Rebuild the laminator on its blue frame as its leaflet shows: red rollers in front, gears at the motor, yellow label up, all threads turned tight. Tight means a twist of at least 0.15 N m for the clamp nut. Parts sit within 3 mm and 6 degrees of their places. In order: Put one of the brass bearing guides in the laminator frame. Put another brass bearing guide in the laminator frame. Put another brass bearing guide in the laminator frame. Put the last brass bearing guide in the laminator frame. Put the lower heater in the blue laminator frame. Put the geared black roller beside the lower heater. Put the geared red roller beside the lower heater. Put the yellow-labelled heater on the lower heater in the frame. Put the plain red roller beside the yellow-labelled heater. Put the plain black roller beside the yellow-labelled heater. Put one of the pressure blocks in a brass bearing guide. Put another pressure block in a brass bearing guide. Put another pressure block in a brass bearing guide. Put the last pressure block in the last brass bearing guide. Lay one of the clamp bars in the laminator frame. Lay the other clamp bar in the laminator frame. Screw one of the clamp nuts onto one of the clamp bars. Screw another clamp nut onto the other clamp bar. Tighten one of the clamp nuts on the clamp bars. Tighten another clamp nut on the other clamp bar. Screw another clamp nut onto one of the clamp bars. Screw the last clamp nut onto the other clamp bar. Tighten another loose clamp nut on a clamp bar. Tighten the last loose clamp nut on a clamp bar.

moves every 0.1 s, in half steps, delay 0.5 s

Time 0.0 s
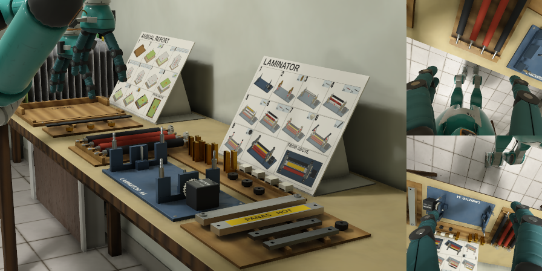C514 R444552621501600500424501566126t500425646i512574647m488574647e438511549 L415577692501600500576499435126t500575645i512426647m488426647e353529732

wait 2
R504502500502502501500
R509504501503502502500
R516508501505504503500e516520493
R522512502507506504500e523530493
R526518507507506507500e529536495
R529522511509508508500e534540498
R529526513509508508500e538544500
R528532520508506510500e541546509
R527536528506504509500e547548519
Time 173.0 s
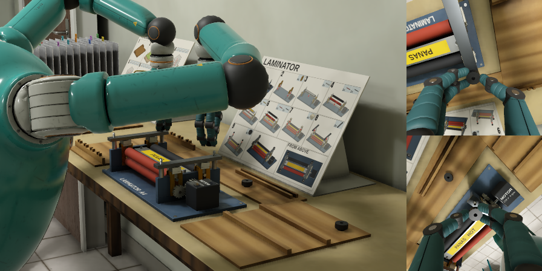C514 R507589616500600498468498405015t500483645i512514646m488517646e519546546 L475595674500600499481501598015t500517645i512483646m488485646e411513705

R502506501
R499508502
R497508501
R497508501
R500508500
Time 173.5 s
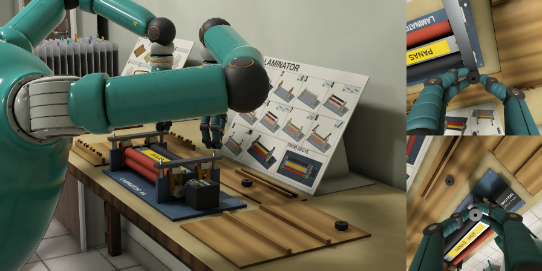C514 R509590614500600500468500405015t500483645i512514646m488516646e519547543 L475595674500600499481500598015t500517645i512483646m488486646e411513705

R500510500
R500510500
R500506500
hold
hold
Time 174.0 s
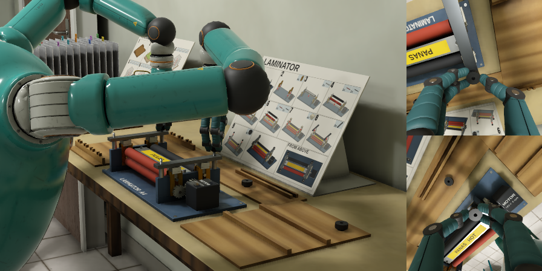C514 R509592615500600500468500405015t500483645i512514646m488516646e520548543 L475595674500600499481501598015t500517645i512483646m488485646e411513705

R503502499500524500500t500512495i500494498m500488496 L500502500500522500500t500490496i500512496m500507497
R501502498500550500500t500518492i500489496m500484494 L500502500500548500500t500484493i500516494m500512495
R501500498500576500500m500483493e500492493 L500502500500574500500t500483493
R501500498500596500500t500518492 L500500500500592500500t500483493i500517494m500512496
R499500497500606500500t500512495i500496499m500487495 L500500500500600500500
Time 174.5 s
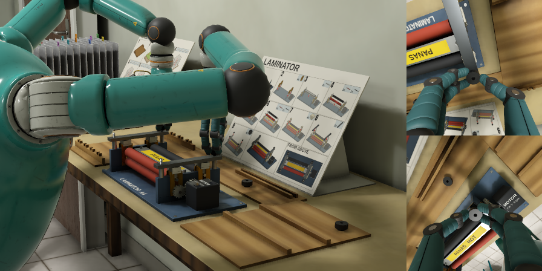C514 R509593615500600500468500405015t500483645i512514646m488516646e520549542 L475595674500600499481501598015t500517645i512483646m488485646e411513705

R499500497500610500500t500513495i500495499m500485495e499488494 L500502500500604500500e500514507
R499500497500610500500t500515494i500493498m500484494 L498502499500604500500
R497500498500608500500t500517493i500491497m500483493 L498500499500604500500
R497500498500610500500t500516493 L500502500500604500500t500484493i500515494m500510496e500512507
R498500499500610500500i500492497 L498502499500602500500
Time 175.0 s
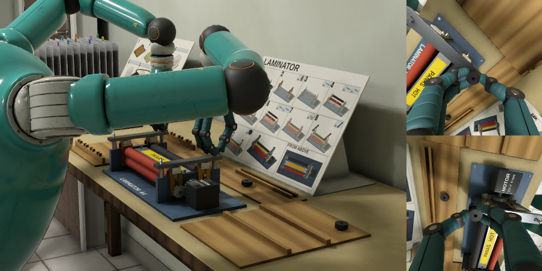C514 R509594614500600500418500443013t500484645i512512645m488517646e520548542 L475595674500600500541500591013t500516645i512484646m488487645e411516706

R497500501500608500500e498488499 L498502499500602500500
R497500501500608500500 L497502501500604500500
R497500501500610500500 L497502501498604499500t500485494i500514495m500509497
R497500501500610500500e498488499 L499502502497604501500e499514506
R499500502500610500500t500515494i500494498m500484494 L499502502500604500500
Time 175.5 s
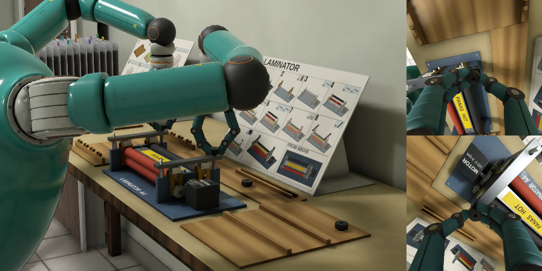C514 R508593613500600500409500541013t500484645i512512646m488517646e519546541 L475595673500600500598500517013t500516645i512484646m488487646e412520708

R499500502500610500500 L499502502500604500500
R500500504500610500500e499488502 L499502502500604500500e499512506
R500500504500610500500 L499502502500604500500t500485494m500508497
R501500503500610500500 L499502502500602500500i500513495
R501500503500608500500 L499502502500602500500e500510504
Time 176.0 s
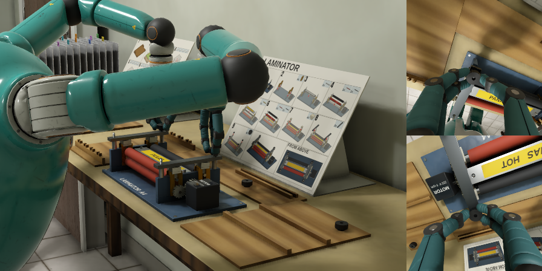C514 R508594614500600500487500599013t500484645i512512646m488517646e519543540 L475595673500600499570500428014t500517645i512484646m488487646e411524710

R502500504500608500500 L501502503500604500500
R503500502500610500500e496484502 L501502503499604502500
R503500502500610500500 L501502503499604502500e500510504
R504500500500610500500t500514494i500494498 L501502503498604499500
R504500500502610501500m500485494 L501502503498604499500
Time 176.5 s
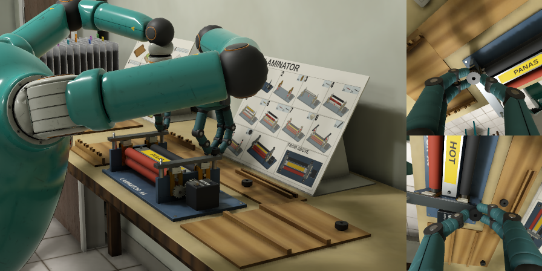C514 R507593615500600500584500554013t500484645i512512646m488517646e518540541 L474595673500600500471500404014t500517645i512484646m488487646e411528712

R504500500500610500500 L501502503500602500500e501510503
R506500499500608500500 L502502501500602500500
R504500498500600500500e497488498 L502502501500596500500
R503500499500564500500 L502502501500562500500
R501500498500524500500
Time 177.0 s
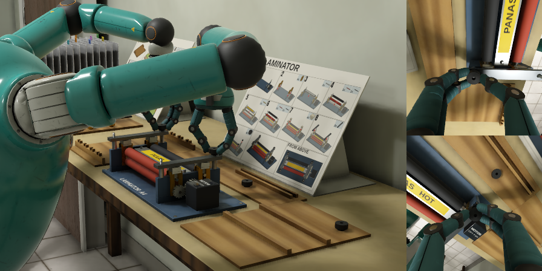C514 R508594615500600500594500466013t500484645i512512646m488516646e518537542 L474596674500600499408500461014t500517645i512484646m488487646e411530713

Rt500512495i500497499m500487495
Rt500511496i500498500m500488496
Rt500509497m500490497 Lt500489496i500510497m500506498
R500500500500496500500t500503499i500499500m500497499 L500502500500496500500t500496499i500504499m500502499
R500500500500490500500t500499500i500500499m500501500 L500502500500492500500t500501500i500499500m500499500
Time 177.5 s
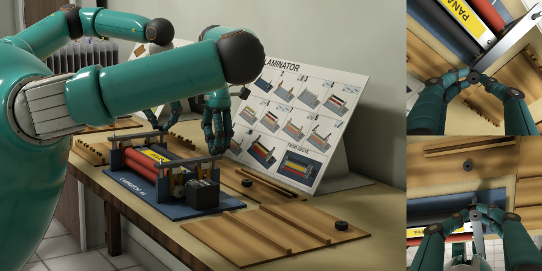C514 R509594615500600500541500409013t500484645i512512646m488516646e517535541 L474596674500600499406501535014t500516645i512484646m488487646e412533714

R500500500500478500500t500498500i500502500m500502500 L500502500502478501500t500502500i500498500m500498500
R498500499500462500500t500497500i500503500m500503500 L498502499502460501500t500503500i500497500m500497500e499490497
R497500498500432500500t500497500i500504500m500504500 L498502499500432500500t500504500i500496500m500496500
R497500498500406500500t500495500i500508500m500505500 L499498497500408500500t500505500i500495500m500493500
R497500498500394500500t500497500i500508500m500503500e502506501 L499500497500396500500i500497500e500488496
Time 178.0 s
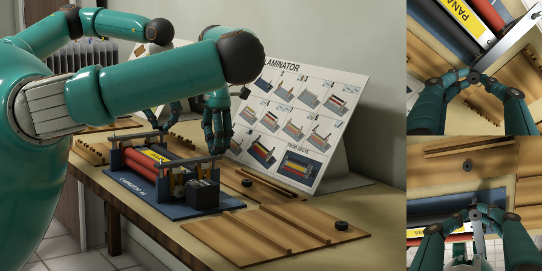C514 R509593615500600500543500410015t500482645i512512647m488517646e517535541 L474596674501600499406501533015t500517645i512483647m488486646e412533714

R498500499500392500500 L500500496500394500500
R499500497500392500500 L501498498500394500500m500498501
R499502497500392500500 L501500498500394500500e501486494
R500500500500392500500 L503500499500394500500
R500500500500392500500e502508501 L501500498500392500500
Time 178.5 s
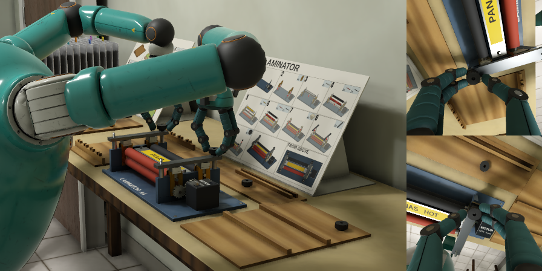C514 R508593615500600500586500449026t500477646i512518646m488522646e518537541 L474596674500600500403500475026t500523646i512478647m488480646e412532714

R501500498500390500500 L501500498500392500500
R501500498501390498500 L503500499503394499500e500482493
R500500500500392500500 L502500501502394501500
R503500499498392499500e502504501 L502498501500394500500
R502500501498392499500 L501500503500394500500
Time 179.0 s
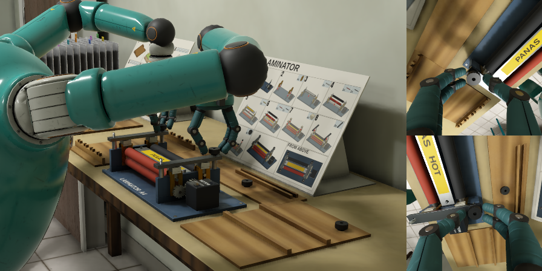C514 R508593614500600500589500546029t500476646i512523647m488522647e518540540 L475596673500600499469499405029t500524646i512477647m488477647e412528712

R502500501500392500500 L501500503500392500500
R502500501500392500500 L502500501500392500500e500484493
R502500501500392500500 L502500501502394501500
R500500500500392500500e501506503 L500500500502394501500
R500500500500392500500 L499500502500394500500
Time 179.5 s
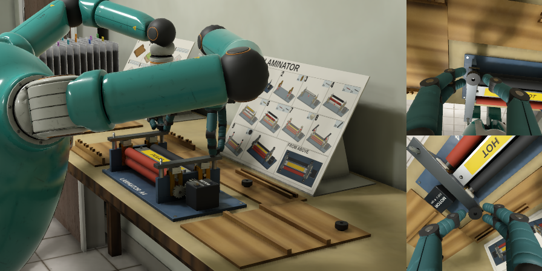C514 R508593614500600500507500600029t500476646i512523647m488522647e519542541 L475596673500600500563500422029t500524646i512477647m488477647e412525711

R502500501500390500500 L499500502501394498500
R501500503500390500500e501506503 L499500502502394501500e498484492
R501500503501392498500 L500500500500392500500
R499500502501392498500 L500500500500392500500
R497500501498392499500 L497500501500394500500e499482490
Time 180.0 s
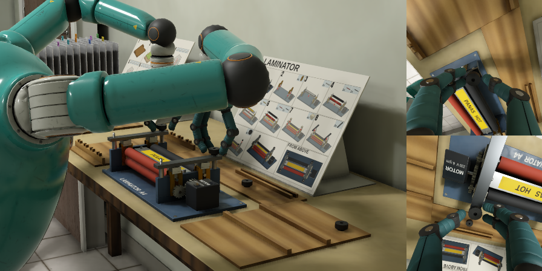C514 R509593614500600500419500558029t500476646i512523647m488522647e519545541 L475596674500600500599500512029t500524646i512477647m488477647e412521709

R499500502498392499500 L499500502500394500500
R499500502500392500500 L497500501502394501500
R499500502500392500500e500504500 L498500499502394501500e501480487
R500500500500392500500 L498500499500394500500
R498500499500398500500 L498500499500400500500
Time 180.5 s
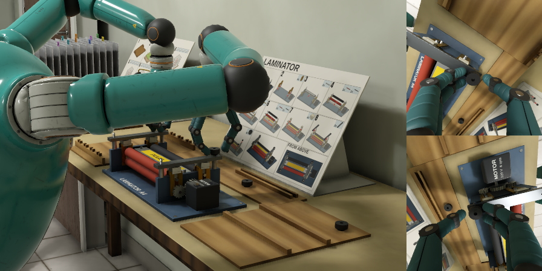C514 R509593615500600501408500461029t500476646i512523647m488522647e519547542 L475596674500600499543500590029t500524646i512477647m488477647e411517707

R497500501500436500500 L500500500500438500500
L500500500500478500500
R500500500500496500500
L500500500
hold
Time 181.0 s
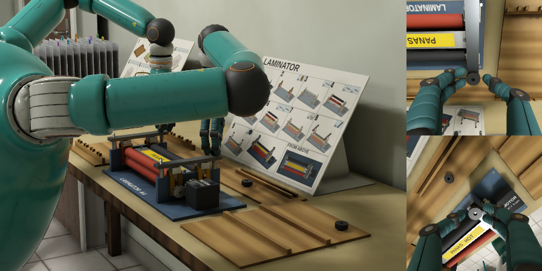C514 R508593615500600500484500401029t500476646i512523647m488522647e520549543 L474596674500600500448500585029t500524646i512477647m488477647e411512704

R500500500500502500500t500505500i500496500m500496500 Lt500496500i500504500m500505500
R502500501500504500500i500490500m500495500 L500500500500504500500t500495500i500505500m500506500
R503500499500508500500t500505500i500495500 L500500500500508500500t500495500i500505500m500506500
R503500499500512500500t500505500i500495500m500495500 L500500500500510500500t500495500i500505500m500506500
R501500498500518500500t500505500i500496500m500495500 L500500500500516500500t500495500i500505500m500505500
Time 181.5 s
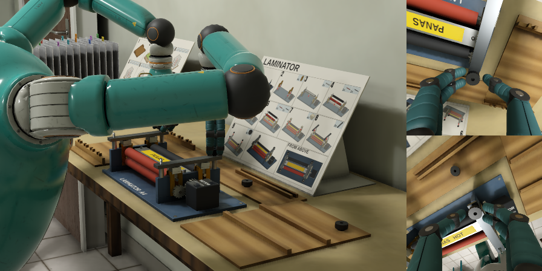C514 R508593615500600500504500400029t500476646i512523647m488522647e520550543 L474596674500600500433500574029t500524646i512477647m488477647e411511704

R500500500500536500500t500501500i500499500m500499500 L500500500500536500500t500496499i500503499m500504499e499502502
R500500500500558500500t500507497i500496498m500495498e499490497 L499500502500560500500t500488495i500509496m500510496
R503500499500580500500t500512494i500492496m500491496 L502500501500580500500t500481490i500515493m500515493
R503500499500596500500t500511495i500493497m500492497 L502500501500596500500t500484492i500513494m500513494
R501500498500604500500t500511496i500492498m500492497 L500500500500602500500t500484493i500514495m500513495e502514508
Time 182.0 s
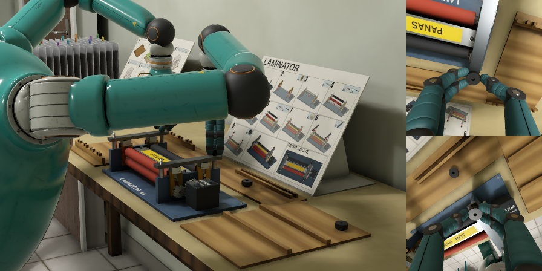C514 R509593615500600500496500400017t500482646i512516647m488518647e520550543 L474596674500600500438500579018t500519646i512483647m488483647e411511704

R501498498500606500500t500512496m500490497 L500498500500604500500i500514495m500513495
R501498498500606500500t500514495i500489497m500488496e499486494 L500498500500604500500t500483493i500515495m500515495
R501500498500606500500t500515494i500488496 L500498500500602500500
R500500500500606500500t500514494i500488495m500487495 L500498500500604500500e500512507
R500500500500606500500t500513495i500489496m500488496 L500500500500604500500i500513495m500514494
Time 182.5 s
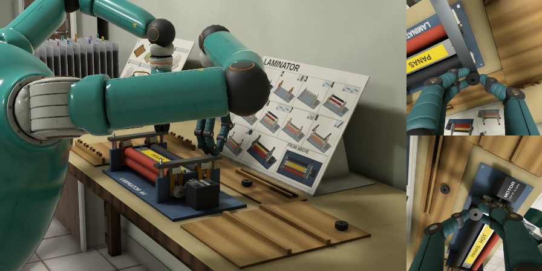C514 R509593615500600500427500432014t500484645i512515646m488516646e520548542 L475596674500600500512500599014t500516645i512484646m488485646e411515706

R500500500500604500500t500512495i500490496m500489496 L500500500500604500500t500484493m500513494
R500500500500604500500t500511495 L500500500500604500500i500512496m500512495e501512506
R500500500500606500500m500490496 L500500500500604500500t500485494i500511496m500511496
R502500501501606498500i500491497e499488494 L500500500500604500500
R502500501501606498500 L500500500499602502500
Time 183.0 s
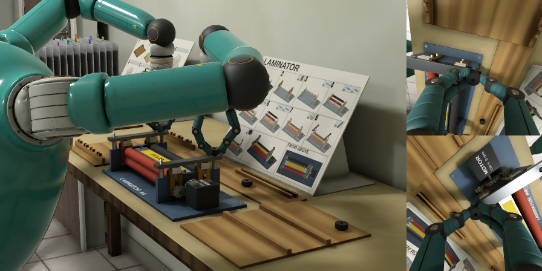C514 R509593614500600500403500524013t500485645i512514646m488516646e519546541 L475596674500600500589500546014t500516645i512485646m488486647e411519708

R502500501500606500500 L500500500499602502500e499510506
R502500501500606500500 L500500500498604499500t500485494m500510496
R503500499500606500500t500512495i500490496e498488499 L500500500498604499500t500486494i500510496
R503500499500606500500 L499500502500604500500
R504500500500606500500 L499500502500604500500e498506503
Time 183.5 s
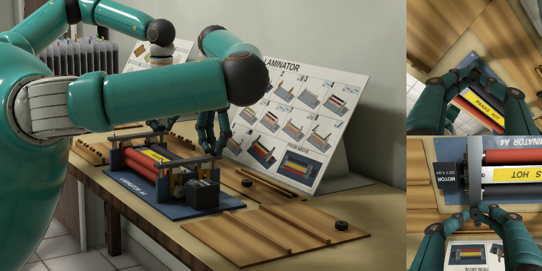C514 R508594614500600500467500594013t500484645i512514646m488516646e519544541 L475596673500600500588500453014t500517645i512485646m488486647e412524710

R504500500501606498500 L499500502500604500500
R504500500501606498500e496482500 L499500502500604500500
R504500500500606500500t500514494m500490497 L499500502500602500500
R503498499500606500500 L499498502500602500500e501508503
R504500498500606500500t500515494 L499500502500604500500
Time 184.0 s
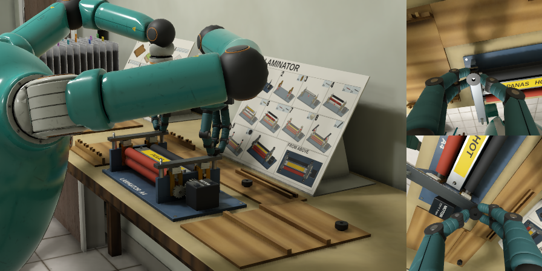C514 R508594614500600500560500580013t500484645i512514646m488516646e519541541 L475596673500600500510500401014t500517645i512485646m488486646e412526712

R504500498500606500500 L499500502500604500500
R504500498500606500500 L499500502500604500500e498506503
R504500498500606500500 L499500502499604502500
R504500498500606500500 L499498502499604502500
R504500498500598500500t500514494m500491497e496484500 L501498503500596500500t500485494i500512496m500511496
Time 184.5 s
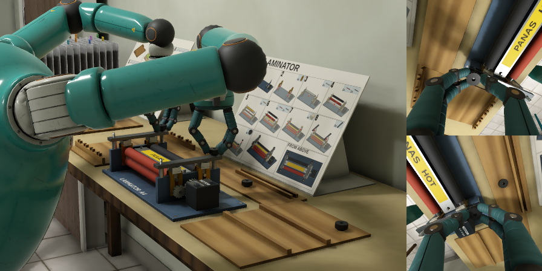C514 R508594615500600501600500493013t500484645i512514646m488515646e518538541 L474596673500600500424500435014t500517645i512485646m488486646e412530713

R504500498498562499500 L500500500500560500500
L500500500500522500500
hold
R501500498500500500500
Ri500492498
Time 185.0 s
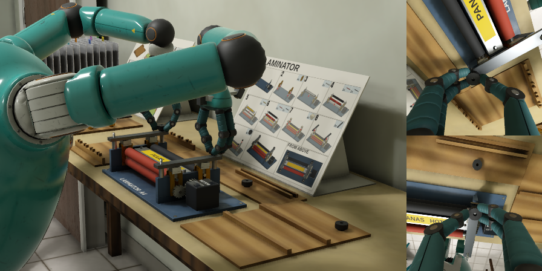C514 R508594615500600501551501414013t500484645i512513646m488515646e517535540 L474596674500600500403500525014t500516645i512484646m488486646e412533714

hold
Rt500510496i500494498m500493498 Lt500490496i500509497m500508497
R502500497500496500500t500503499i500498499m500498499 L500500500500496500500t500497499i500503499m500503499
R502500497500490500500t500499500i500501499m500501500 L500500500500492500500t500501500i500499500m500499500
R501500498500478500500t500498500i500502500m500502500 L500500500500480500500t500502500i500498500m500498500
R501500498500462500500t500498500i500504500m500504500 L500500500500462500500t500503500i500497500m500497500
R500500500498432499500t500497500i500505500m500505500 L501500498500432500500t500504500i500496500m500496500e501484494
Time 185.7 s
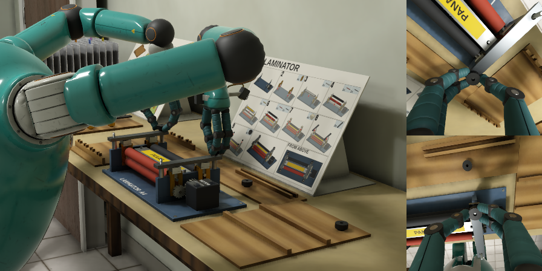C514 R508594615501600501542500409013t500484645i512514646m488515646e517534541 L474596674500600500406500534013t500516645i512484646m488486646e412533714

R498500499498404499500t500495499i500507500m500506500 L499500497500408500500t500506500i500495500m500493500
R498500499499394502500t500495499m500504500 L499498497500396500500t500506500i500497500
R499500497499392502500t500498499 L501500498500394500500t500502500i500498500m500496500
R501500498500392500500e501508498 L503500499500394500500e501486494
R500500500500390500500t500501500i500501500 L501500498500394500500
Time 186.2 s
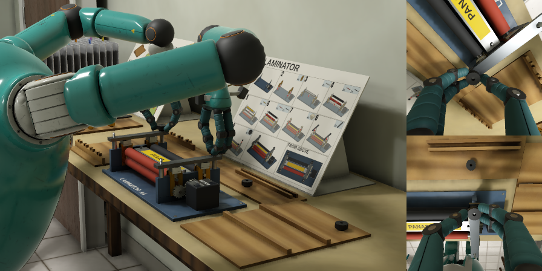C514 R508593615501600501561500421020t500480646i512516646m488518646e517535541 L474596674500600500401500512020t500519645i512481647m488483647e412532714

R498500499500392500500 L501498498500394500500
R500500500500392500500 L501500498500394500500
R501500498500392500500e501506498 L500500500502394501500e501486494
R501500498500392500500 L500500500502392501500
R501500498500392500500 L502498501500394500500e500482493
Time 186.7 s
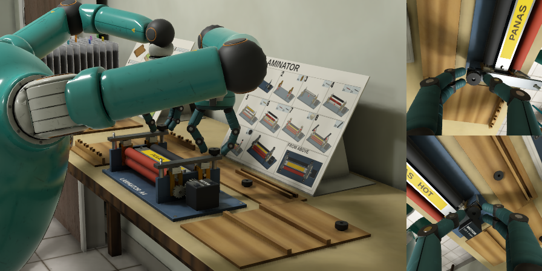C514 R508594614500600500600500498029t500476645i512522646m488523646e518538540 L475596674500600499427500431030t500524645i512477647m488477647e412529713

R502502501500390500500 L502500501500394500500
R502500501500392500500 L502500501500394500500
R500500500500392500500e501504503 L502500501500394500500
R502498501500392500500 L502498501500392500500
R502498501501390498500 L499500502502392501500e501482491
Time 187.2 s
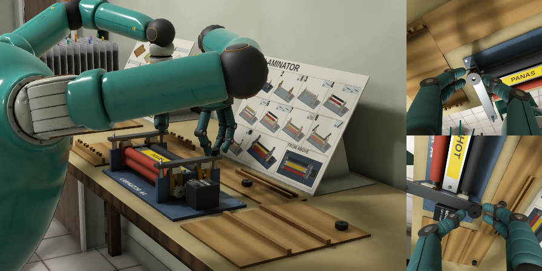C514 R508593614500600500554500584029t500476645i512523646m488523646e518541540 L475596673500600500519500402030t500524645i512477647m488477647e412526712

R502502501500390500500 L501500503502394501500
R500502500498392499500 L502498501501394498500
R501500503498392499500 L499500502500394500500
R501498503500392500500e501504503 L499500502500394500500e499482490
R499500502500392500500 L499500502500394500500
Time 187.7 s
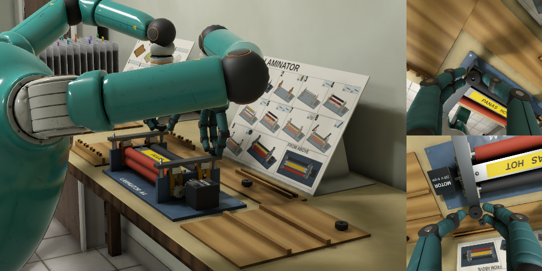C514 R509593614500600500456500590029t500476645i512523646m488523646e519543541 L475596674500600499593500463030t500524645i512477647m488477647e412523710

R500500500501392498500 L498500499500394500500
R499500502500392500500 L497500501502394501500
R499500502500392500500e501504503 L499500502502394501500e501478487
R499500502500390500500 L500500500500392500500
R498500499500392500500 L498500499500394500500
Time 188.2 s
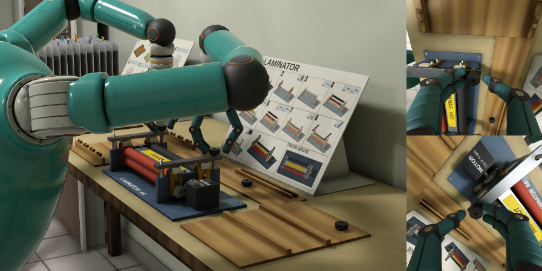C514 R509593614500600500400500510029t500476645i512523646m488523646e519546542 L475596674500600499581500558030t500524645i512477647m488477647e411519708

R497502501500392500500 L497500501500394500500
R499500502501398498500e501502503 L498500499500400500500e499478486
R500500500501436498500 L498500499500438500500
R500498500500478500500
R500500500 L500500500
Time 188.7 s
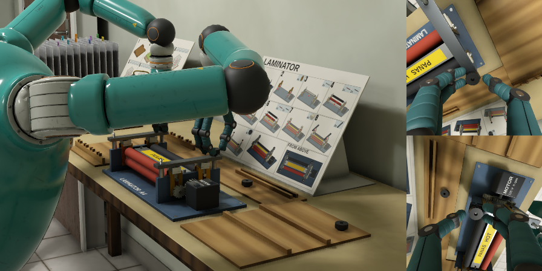C514 R509593615500600500448500415029t500476645i512523646m488523646e520549542 L475596674500600500485500599030t500524645i512477647m488477647e411514705

L502500501500500500500
Rt500503500i500497500m500496500 Lt500496500i500505500m500505500
R500500500500504500500t500510500i500490500m500495500 L500500500500504500500t500490500
R500500500500508500500 L501500498500508500500t500495500i500505500m500505500
R500500500500510500500t500504500i500495500m500495500 L501500498500510500500t500495500i500505500m500506500
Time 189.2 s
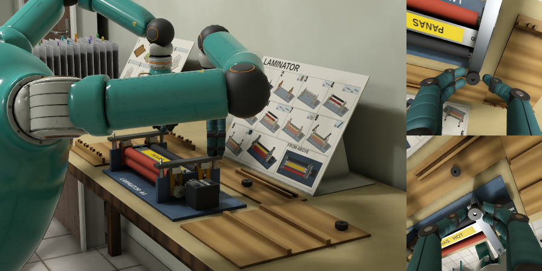C514 R509593615500600501504501400029t500476645i512523646m488523646e520550542 L474596674500600500434500575030t500524645i512477647m488477647e411511703

R498500499500518500500t500498500i500500501m500495500 L501500498500518500500t500501500i500505500m500506500
R498500499500536500500t500505499i500496499m500497499 L500500500500538500500t500495499i500503499m500503499
R500500500500558500500t500514495i500490496m500492497 L502500501500558500500t500487495i500508497m500507497
R502500501500582500500t500517493i500488495m500491496 L502500501500580500500t500479491i500513494m500511495
R503500499500598500500t500514494i500490496m500493497e499492497 L502500501500594500500t500482492
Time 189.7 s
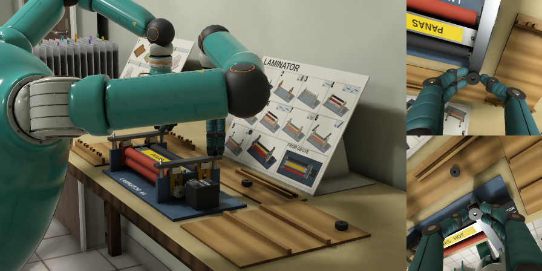C514 R509593615500600501501501400018t500482645i512516647m488519647e520550542 L474596674500600500436500577019t500518646i512481647m488481647e411511703

R501500498500604500500t500512495 L501500498500602500500i500514495m500511496
R501500498500604500500t500512495i500489496m500492497 L501498498500604500500t500484493i500513495e500512507
R501500498500606500500t500514495i500488496m500491497 L501498498500604500500m500510496
R501500498500606500500t500515494i500487495m500490497e499486494 L501498498500602500500t500485494i500512496
R499500497500606500500 L501498498500602500500
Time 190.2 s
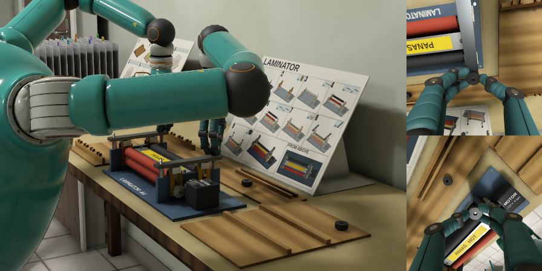C514 R509593615500600500458500409014t500484645i512515646m488516646e520549542 L475596674500600500474500597014t500516645i512484647m488485646e411514705

R499500497502606501500 L501498498499604502500e501510506
R499500497502606501500t500513495i500488496m500492497 L501498498499604502500
R498500499500604500500t500514494i500488495m500491497 L499500497498602499500t500486494i500511496
R500500500500606500500t500513495 L498498499498604499500
R500500500500606500500e497486498 L498498499500604500500m500509497e500508504
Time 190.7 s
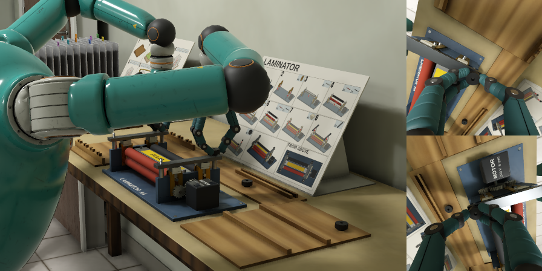C514 R509594614500600500400500494013t500485645i512515647m488516646e519546541 L475596674500600500572500570013t500515645i512484646m488485646e411519708

R500500500500606500500t500512495i500489496m500493497 L498500499500604500500
R500500500500606500500t500513495i500488496m500492497 L498500499500604500500
R500500500500606500500 L500498500500604500500t500487495
R500500500500606500500e498488496 L499498502500602500500e497508505
R500500500500606500500 L499500502498602499500
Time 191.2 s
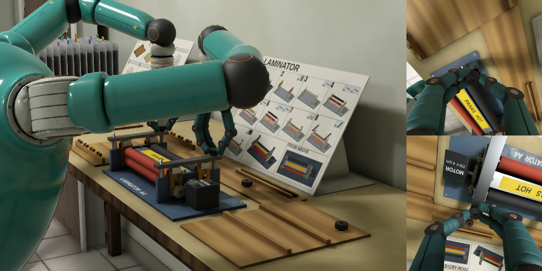C514 R509594614500600500440500580013t500485645i512515646m488516646e519544541 L475596673500600499598500480013t500515645i512484646m488485646e412523710

R502500501500606500500 L499500502498604499500
R502500501500606500500 L499500502500604500500e501508503
R502500501501606498500 L499500502500602500500t500487495i500509497m500507497
R502500501501606498500e497484498 L500500500500602500500
R503500499500606500500 L501498503500604500500
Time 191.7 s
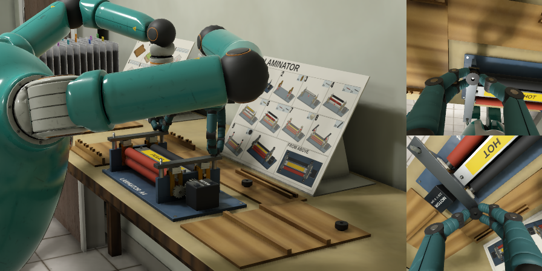C514 R508594614500600500525500597013t500485645i512515647m488516646e519542541 L475596673500600500548500412014t500516645i512484646m488485646e412526711

R503500499500606500500t500512495i500490496m500493498 L501500503500604500500
R503500499500606500500 L501500503500604500500e502506501
R503500499500606500500 L502498501500602500500
R504500500500606500500e497486498 L502500501500602500500
R504500498500606500500 L502500501500604500500
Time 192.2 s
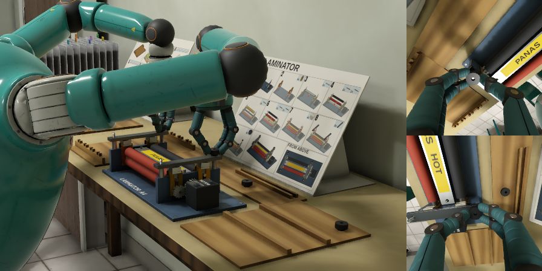C514 R508594614501600500597499523013t500484645i512515647m488516646e518539541 L474596673500600500446500416014t500516645i512484646m488485646e412529713

R504500498500600500500 L502498501500598500500e501508503
R504500498500562500500 L502498501500560500500
R502500497500522500500 L503500499500522500500
hold
hold
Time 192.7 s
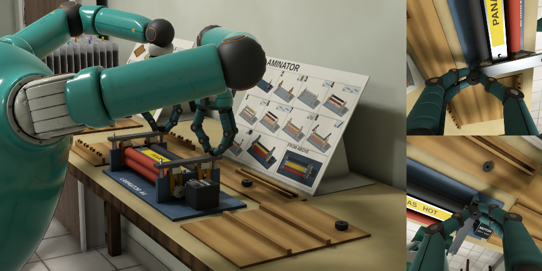C514 R508594615500600500579500438013t500484645i512514647m488516646e518537541 L474596674500600500401500487014t500516645i512484646m488485646e412532714

R501500498498496499500t500509496i500493497m500496498 L501498498500496500500t500491496i500507497m500505498
R501500498498490499500t500503499i500497499m500499500 L501498498500490500500t500497499i500502499m500502499
R502500497500478500500t500499500i500501500m500501500 L501500498500476500500t500501500i500499500m500499500
R501500498500462500500t500498500i500502500m500502500 L501500498500462500500t500502500i500498500m500498500
R501500498500432500500t500497500i500504500m500504500 L501500498500434500500t500503500i500497500m500497500e497488498
